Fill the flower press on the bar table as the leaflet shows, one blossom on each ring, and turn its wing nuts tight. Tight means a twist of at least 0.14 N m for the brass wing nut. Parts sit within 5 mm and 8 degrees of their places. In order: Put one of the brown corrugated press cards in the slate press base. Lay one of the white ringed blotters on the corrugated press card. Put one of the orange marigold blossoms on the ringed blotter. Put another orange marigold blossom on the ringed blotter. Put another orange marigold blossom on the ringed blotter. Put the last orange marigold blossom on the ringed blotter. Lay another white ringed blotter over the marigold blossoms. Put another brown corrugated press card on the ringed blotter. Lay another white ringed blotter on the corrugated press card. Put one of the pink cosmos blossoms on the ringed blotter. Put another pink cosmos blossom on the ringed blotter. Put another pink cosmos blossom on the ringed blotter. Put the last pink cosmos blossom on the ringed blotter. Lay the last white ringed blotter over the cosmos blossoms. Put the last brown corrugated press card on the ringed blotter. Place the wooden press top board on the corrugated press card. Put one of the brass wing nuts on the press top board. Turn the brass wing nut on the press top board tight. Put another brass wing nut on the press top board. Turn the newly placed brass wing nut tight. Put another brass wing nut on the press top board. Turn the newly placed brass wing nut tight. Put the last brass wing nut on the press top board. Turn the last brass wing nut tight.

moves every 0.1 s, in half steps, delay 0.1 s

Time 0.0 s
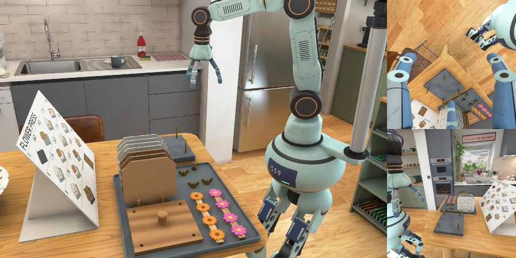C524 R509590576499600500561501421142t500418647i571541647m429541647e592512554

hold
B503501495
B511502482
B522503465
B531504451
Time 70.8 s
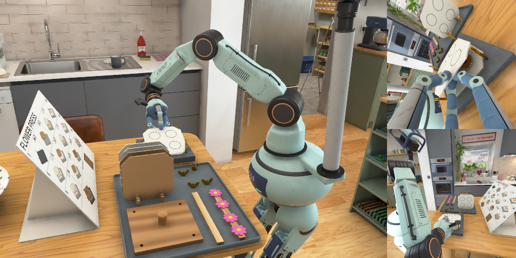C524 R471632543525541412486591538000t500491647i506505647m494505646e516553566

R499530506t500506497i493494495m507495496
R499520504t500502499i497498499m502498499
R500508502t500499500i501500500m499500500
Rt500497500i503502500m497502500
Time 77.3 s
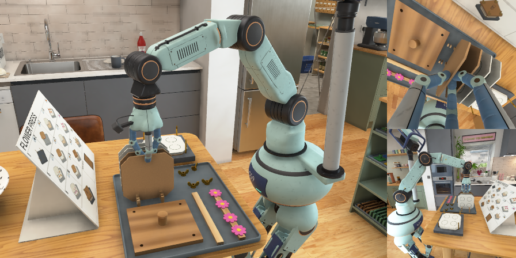C524 R470610451500600500471500596001t500490646i506505646m494505646e538532503

R500462500
R501448506488500498500
R498442518475500493500
R497450534456500485500
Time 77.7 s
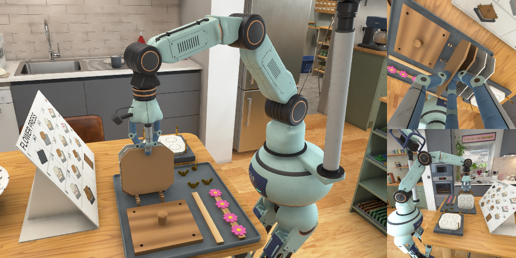C524 R471602451501600494471506595001t500490646i506505646m494505646e540529507

R497466546435500476500
R495472554424500474500
R495474556419500475500
R495478564419500475500
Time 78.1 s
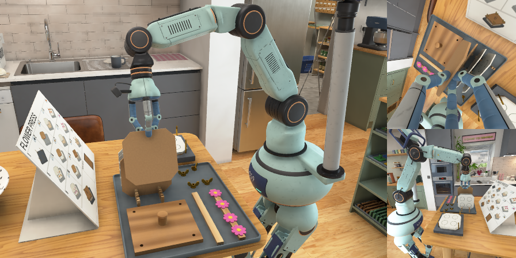C524 R471594459515588455474547584001t500490646i506505646m494505646e541525519

R492480576420502473500
R492486596431502478500
R494492619446500483500
R498500628466498489500
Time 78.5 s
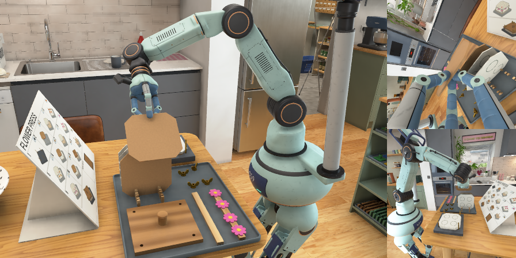C524 R470588478526543413487590541001t500490647i506505646m494505646e532528535

R498506630483498494500t500512494m511491493
R498512628
R500516627500498498500
R501526625504498499500t500511494i488492492m512492491
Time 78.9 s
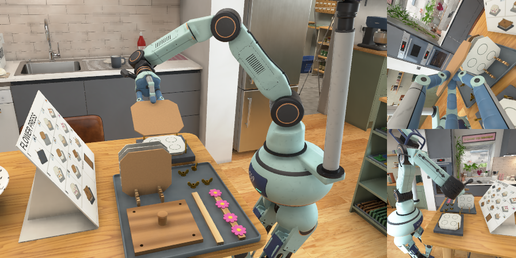C524 R469589506527532409490595530001t500490647i506505646m494505646e528532547

R503538625506498501500
R502550617508498502500
R505560603510498502500
R506560581510498500500
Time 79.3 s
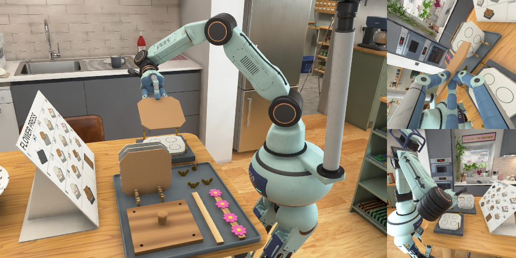C524 R470596529527535410489594533001t500490647i506505646m494505646e525537556

R504554558508498500500
R504536531506500501500
R502514511
hold
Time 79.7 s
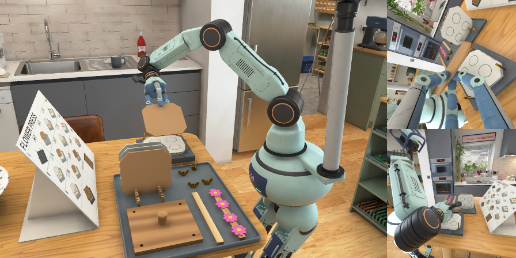C524 R471607543527540412488592538001t500490646i506505646m494505646e523542563

R500500500
hold
hold
hold
R501516494m511492493
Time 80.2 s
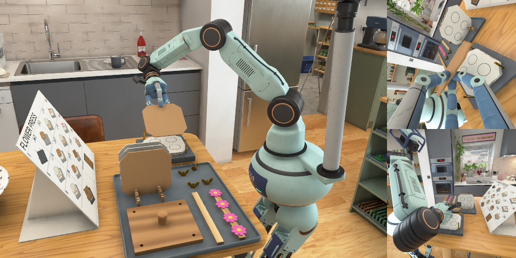C524 R471607543527541413488591539001t500490646i506505646m494505646e523542563

R500534488500500502500t500510495i489493493m510493493
R500542490i490493494m509493494
R500542498t500509495
R500544500i491493494
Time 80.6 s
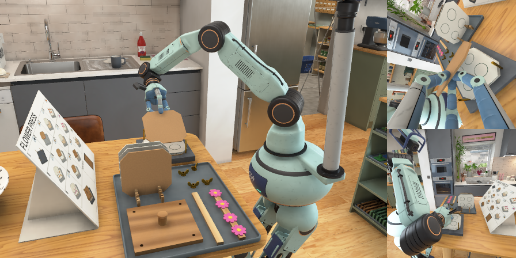C524 R471616541527541413487591538001t500490647i506505646m494505646e520545563

R500544500t500509496
R500540502t500509496i491494495
R499538506m509494495
R496536507
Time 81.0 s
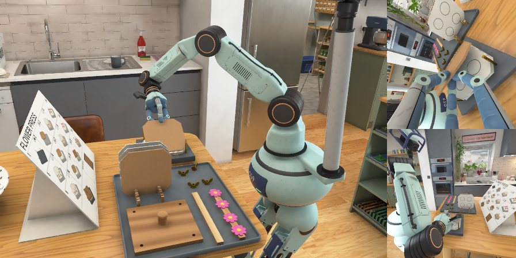C524 R471625542527541413487591538001t500489647i506505646m494505646e517549565

R496536507
R499536506
R499534506
R499532506
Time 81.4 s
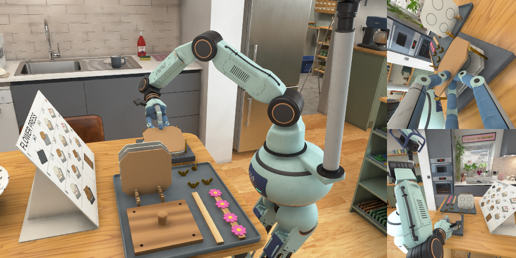C524 R471632543527540413487591538002t500490647i506505646m494505647e515553566

R499526506t500508496i492493494m508493494
R499518504t500505497i496495496m505495496
R498508500t500499499i502499498m498499498
Rt500495500i507503500m493503500
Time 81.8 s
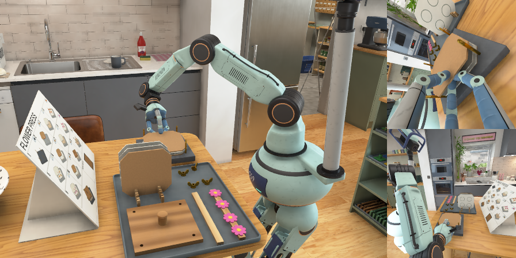C524 R470636544527540413487591538002t500488647i507505646m494504646e513557568

R500504500i508504501m492504501
R499502506t500496500i508504502m492504501
R495500513i507504502m493504502
R492500519t500499500
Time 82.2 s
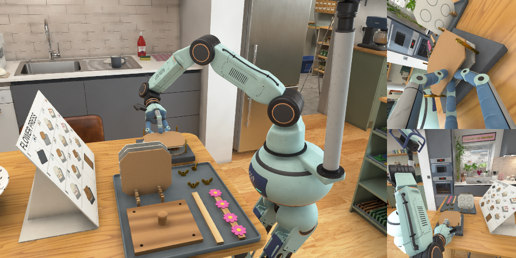C524 R470636546527541413487591539016t500483647i514507646m486507646e513558568

R491500523t500501500i504503501m496504501
R493496523
R496490520i499500500m501500500
R496482511i497499500m503498500
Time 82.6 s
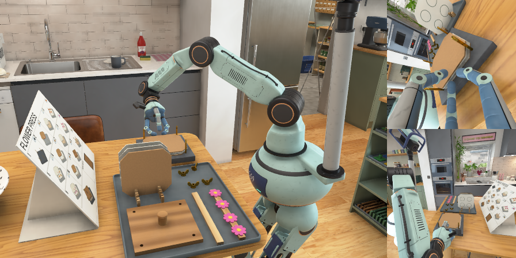C524 R468636550527541413487591539021t500484647i517510647m483510647e513559570

R497480505
R500486502i498499500
hold
hold
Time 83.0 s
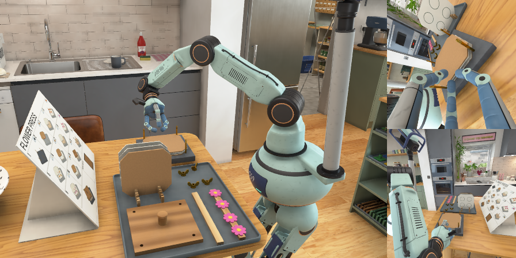C524 R468633551527541413487591539017t500484647i514509647m486508647e514558571

hold
R500482498507500504500t500496500i503501500m497502500
R500462498517500506500
R503450495534496511500
R502446490551492521500
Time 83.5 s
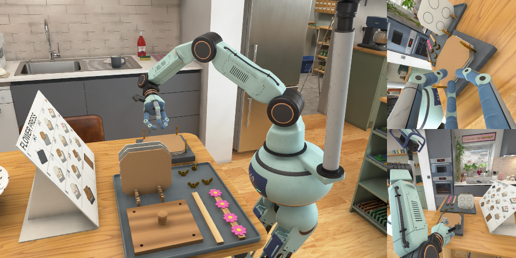C524 R468629551526547415485588544021t500481647i516509647m484509647e516553569

R503436486559478533500
R501426486563460542500
R501420484566444546500
R502420480566434548500
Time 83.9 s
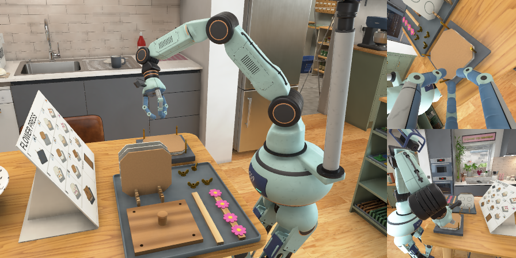C524 R468616550522582447458557571023t500480647i517509647m483510647e530532553

R503426468559428549500
R501438453548420543500
R500464422527408528500
R497488395508398510500
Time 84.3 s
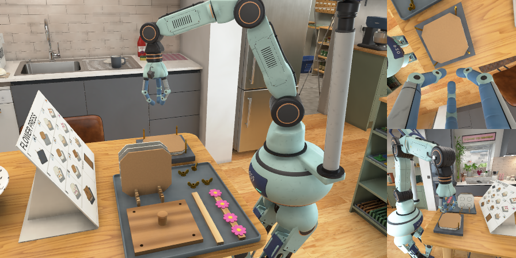C524 R468600542501600498409502540023t500480647i517509647m483510647e552517535

R496500383502394500500
R496502383500396500500
R496500379498394500500
R496500379498394498500
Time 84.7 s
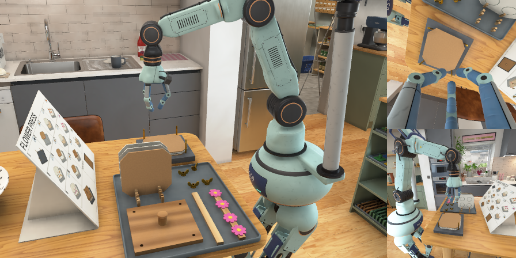C524 R467599520499600501404500472023t500480647i517509647m483510647e551517530

R496502379498392498500
R497502385496396499500
R498500389496402499500
R498500400498410500500
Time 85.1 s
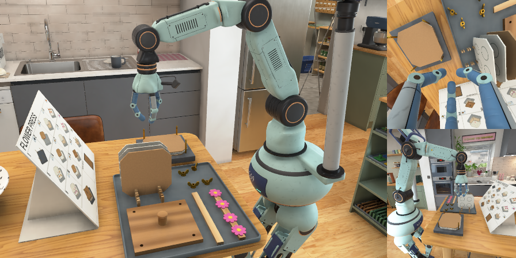C524 R466599493500600501455501411023t500480647i517509647m483510647e546521522

R495502413498422500500
R497502426498434500500
R499502447498454500500
R499500463498468500500
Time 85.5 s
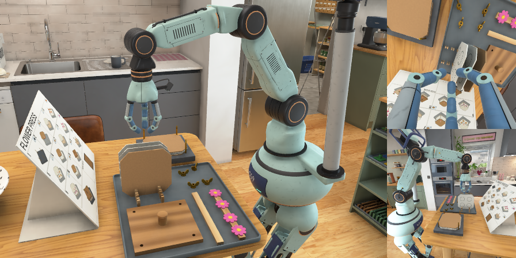C524 R465599472500600501518501402023t500480647i517509647m483510647e541526513

R499500484498482500500
hold
R500500500
hold
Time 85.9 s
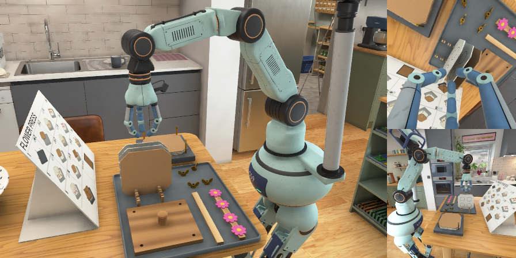C524 R465599469500600500529500404023t500480647i517509647m483510647e540527512

hold
R500516502
R500532502
R498536502502500500500
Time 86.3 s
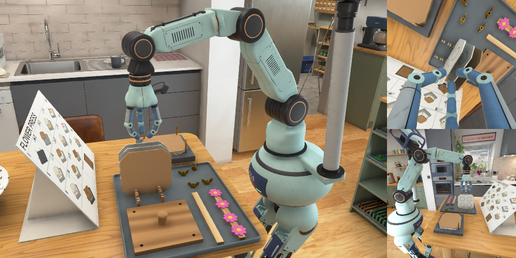C524 R465603469500600500529500404023t500480647i517509647m483510647e540528511

R498534502t500505500i495497500m505497500
R500532500
R500528500t500505500i495497500m505497500
R500516500t500505500i494497499m505497499
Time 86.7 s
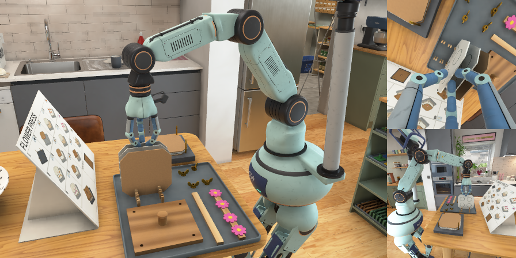C524 R465609469500600501529501404015t500484647i514507647m487508647e539528511

Rt500505500i494497499m505497499
Rt500505500m505497500
Rt500505500i495498500m504497500
Rt500500499i500499500m504497500
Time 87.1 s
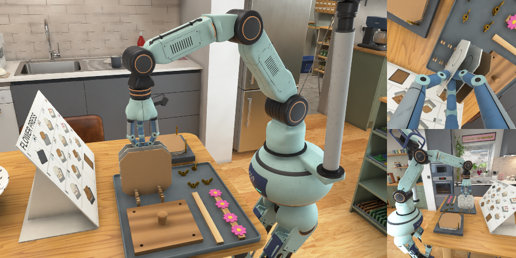C524 R465610469500600501529501404004t500489647i508505647m492505647e538529511

Rt500502499i499499499m502498499
Rt500506497i494496496m507496496
Rt500511495i489493493m510494493
Rt500513493i487492491m513492491
Rt500511494
R500498500t500511494i488492492
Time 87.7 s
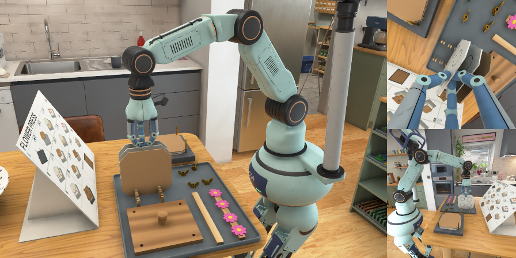C524 R465610469500600501529501404000t500491646i506504646m494504646e538529511

R500480500m511492492
R502458500500502500500m512492492
R509446506502514498500
R520448514507530497500
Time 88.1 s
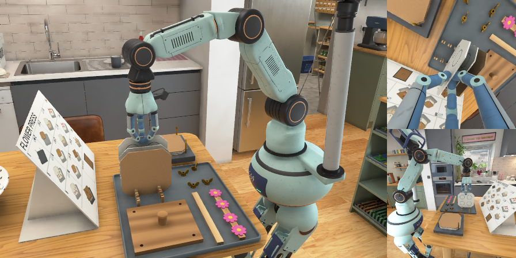C524 R465604469500600501527501404000t500491646i506504646m494504646e539528511

R532462523511552494500
R543480531514570491500
R546490534517576489500
R546490536517578489500
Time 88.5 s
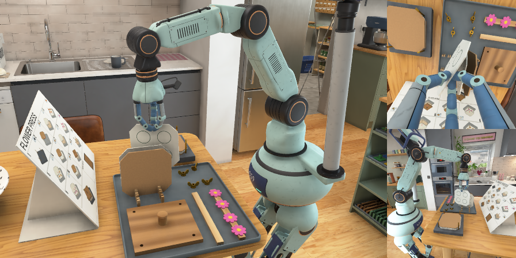C524 R475597476508599509478510403000t500491646i506504646m494504646e544524514

R546490536517580489500
R546488536517580489500
R548490536517580487500
R545490538515580487500
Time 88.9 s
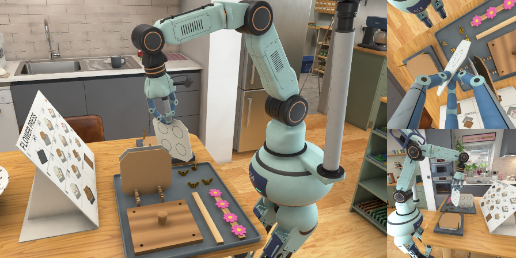C524 R485595484523597511428524435000t500491646i506504646m494504646e547521517

R536492544513578484500
R526496552513578478500
R510502561508576473500
R496506569501574467500
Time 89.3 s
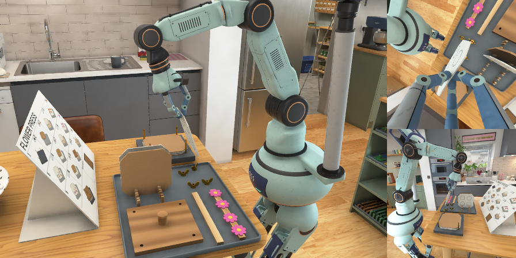C524 R492594495541591499409540487000t500491646i506504646m494504646e547520523

R480512578496572462500
R468516585490568459500
R459520592486568458500
R456522593484566460500
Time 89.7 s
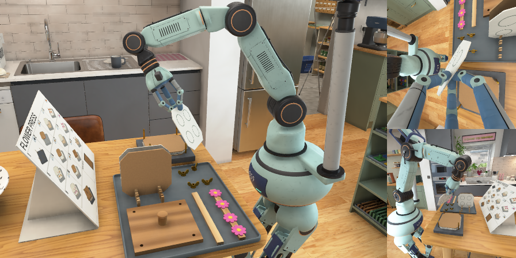C524 R486596512557575466430566528000t500491646i506504646m494504646e534527534

R455528597479568461500
R455532599479568465500
R458534595479566471500
R464534585480560479500
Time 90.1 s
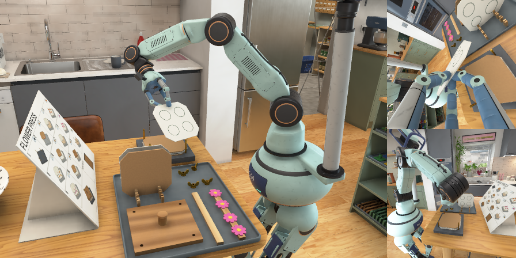C524 R477601530550554432465584541000t500491646i506504646m494504646e525535548

R472530568484548487500
R477524550489536492500
R488512526495520497500
R496504507498506500500
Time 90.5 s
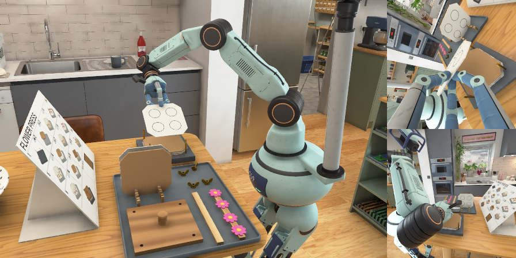C524 R471607543528541413487591539000t500491646i506504646m494504646e523542563

hold
hold
hold
R504518493t500510495
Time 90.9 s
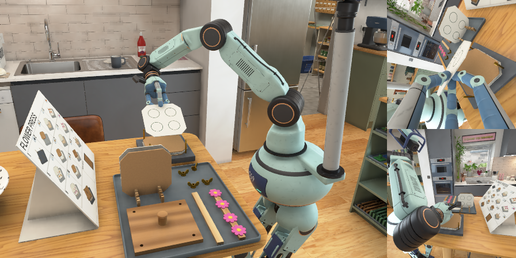C524 R471607543527541413487591539000t500491646i506504646m494504646e523542563

R505536487i489493494m511493493
R502546490t500509496i490494494m510493493
R501548496m509494494
R500548502t500508496i491494494
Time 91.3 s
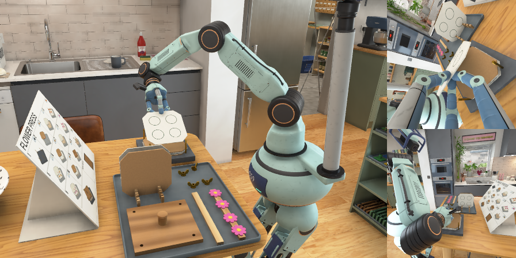C524 R471616541527541413487591539000t500490647i506504646m494504646e520545563

R499548504
R499542504
R499540506i491494495
R496540507
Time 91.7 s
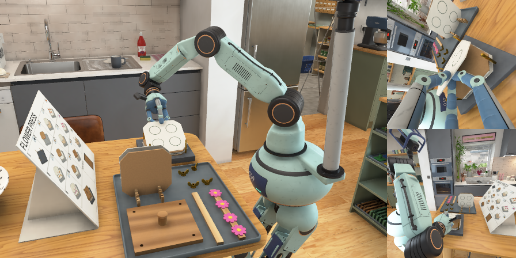C524 R471626542528541413487591539000t500490647i506504646m494504646e517550565

R496540507
R496536507
R499530506i492494494m508494494
R499520504t500504497i495496496m505496496
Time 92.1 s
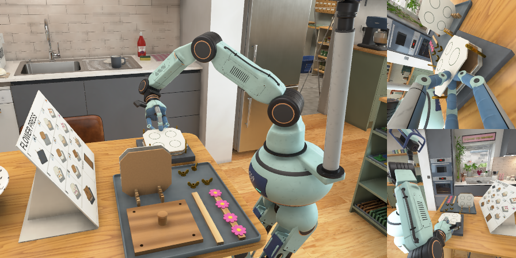C524 R471634544528541413487591539001t500491646i506505646m494505646e514555567

Rt500498499i502500499m498500499
R500502500t500494500i507503500m493503500
Rt500494501i508503501m492503501
R499500506t500495501i508503501m492503501
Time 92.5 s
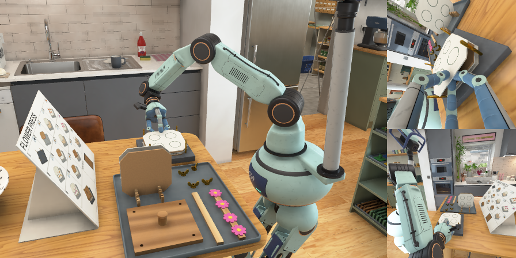C524 R471635544527541413487591539009t500486646i510506645m490506645e514556567

R495500513i507503502m493504502
R492500519t500499500i505503501
R491500523t500501500i503503501
R493496523t500501500
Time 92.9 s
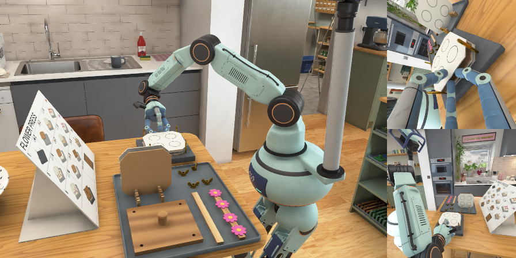C524 R469635547527541413487591539019t500483647i516508647m484508647e514557568

R496490520i499500500m501500500
R498484512i497499500m502499500
R499480504
R498486502
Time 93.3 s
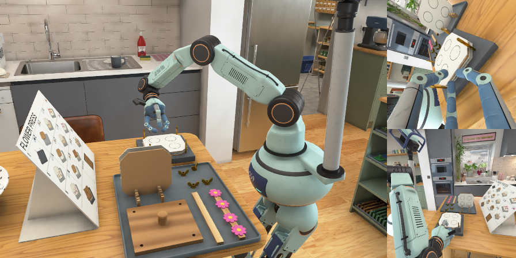C524 R469631551527541413487591539018t500484647i515509647m485509647e514557570

hold
R500500500
hold
R500496500t500496500i503502500m497502500
R500482500506500501500
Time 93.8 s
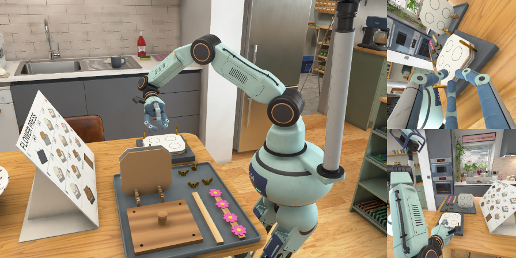C524 R468631551527541413487591539017t500484647i514508647m485508647e514557570

R500466498516500503500
R506456491532500511500
R515456479546498516500t500495500i505502500m496502500
R537466448551492521500t500487500i512506500m489506500
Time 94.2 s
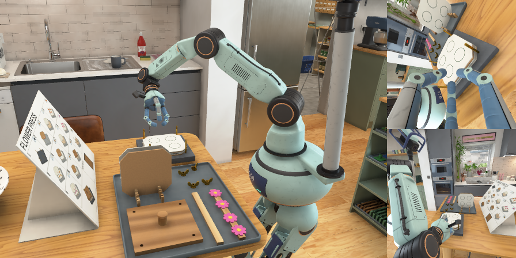C524 R469625550525553419484585551024t500480647i517510647m483510647e519548566

R562480419550488523500
R575492403543486521500
R580500400537484518500
R579502402534484515500
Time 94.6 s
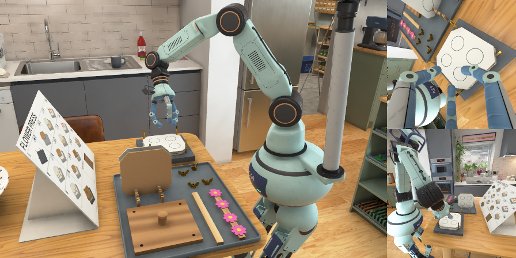C524 R480621535519581445468558575047t500468647i527515647m473515647e538525547

R580502400533486517500
R580504400533486517500
R578504400533484517500
R575504395531484517500
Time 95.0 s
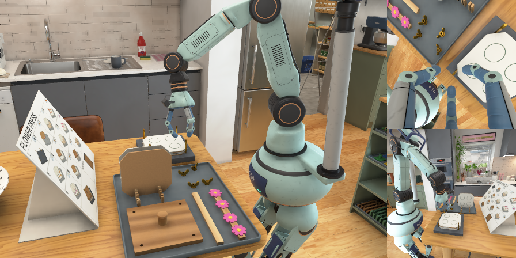C524 R497622514513595470453532582049t500467647i529516647m472516647e560514533

R571504392530484514500
R553504390528484514500
R537506381524482513500
R523518380513482507500
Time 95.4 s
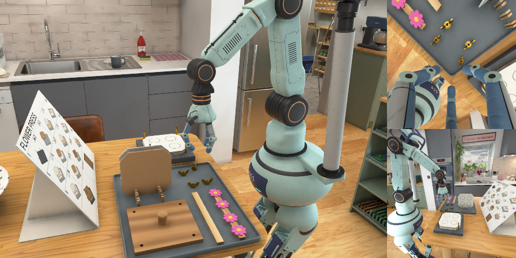C524 R512624487501600497439503579049t500467647i529516647m472516647e570511528

R515528387502484500500
R520534402498486498500
R531536417498488498500
R531532437498490500500
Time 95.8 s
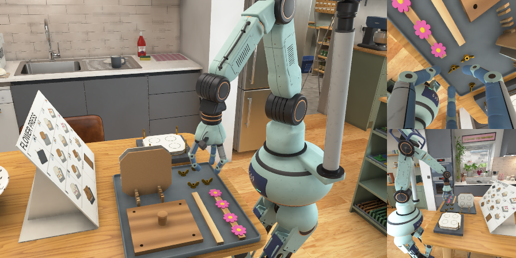C524 R516629466499600501431499572049t500467647i529516647m472516647e563515518

R523524458498494500500
R510512480
R503504495498498498500
hold
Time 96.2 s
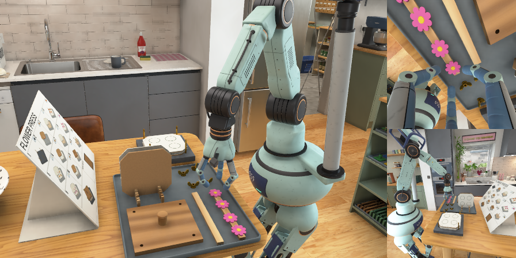C524 R522634456499600501427499569049t500467647i529516647m472516647e561517511

hold
hold
R498514502t500498500i501501500m498501500
R496526501498502500500
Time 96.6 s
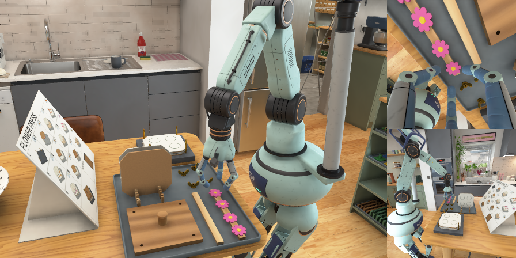C524 R522634456500600500427500568049t500467647i529516647m472516647e561517511

R496528501
R500526502
R500524500
R500520500t500505500i495497500m506497500
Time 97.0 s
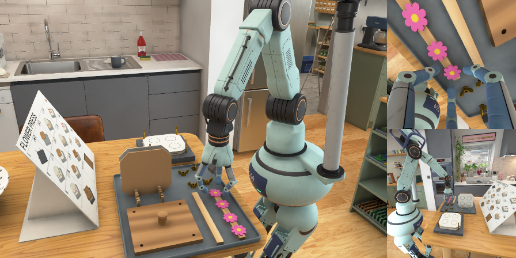C524 R521639456500600500427501569053t500465647i530517647m470517647e559519509

R502514500
R502508500t500505500i495497500
R502502500t500505500i494497500m506497500
R504500503t500505500i495497500m506497500
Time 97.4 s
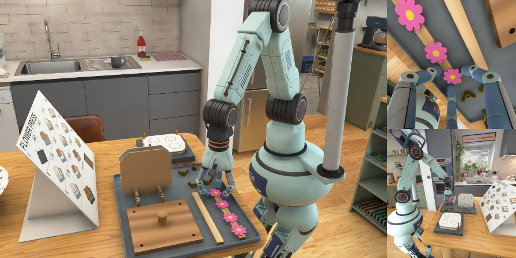C524 R521643456500600500427500569043t500470647i525515647m475515647e557520507

Rt500505500i495497500m506497500
R502500500t500501500i498499499m502498499
Rt500504498i493496497m506496497
Rt500508497i489494495m510494495
